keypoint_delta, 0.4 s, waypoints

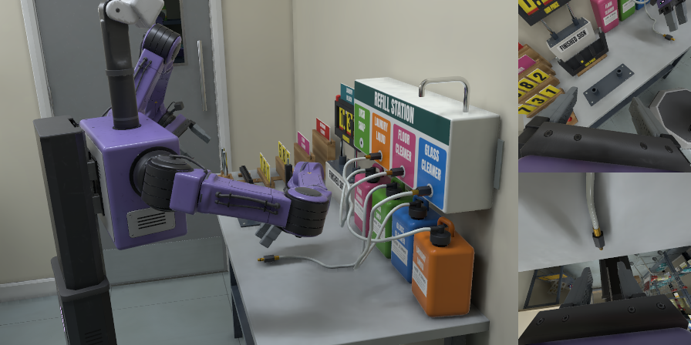R -17 639 1364, -62 78 -14, 22 0 -98, 46. L -226 488 1769, 73 66 -16, -49 37 -79, 94. Base. Camera 716, -1 31 95, 100 5 0

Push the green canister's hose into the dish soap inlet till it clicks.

R518508503502500506498501505 L500500500 B500500500
